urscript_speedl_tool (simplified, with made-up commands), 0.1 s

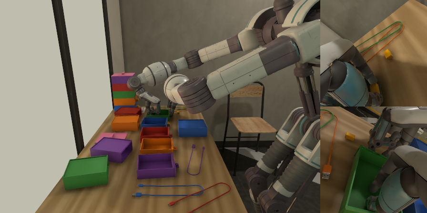R -56 486 1330, 1 100 1, 96 -1 -27, 1, tips 21 42 153, 24 73 155, 9 54 93. L 61 471 1327, -12 99 3, 7 4 -100, 10, tips 21 -36 153, 24 -77 154, 9 -56 79. Base. Camera 509, -1 31 95, 100 3 0

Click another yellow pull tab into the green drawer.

right: speedl(in_tool([0.000, 0.000, 0.000, 0.00, 0.00, 0.00]), a=5)
right: rq_move(255)
right: set_thumb([0.000, 0.000, 0.000])
right: set_index([0.000, 0.000, 0.000])
right: set_middle([0.000, 0.000, 0.000])
left: speedl(in_tool([0.000, 0.000, 0.000, 0.00, 0.00, 0.00]), a=5)
left: rq_move(255)
left: set_thumb([0.000, 0.000, 0.000])
left: set_index([0.000, 0.000, 0.000])
left: set_middle([0.000, 0.000, 0.000])
set_base([0.000, 0.000, 0.00])
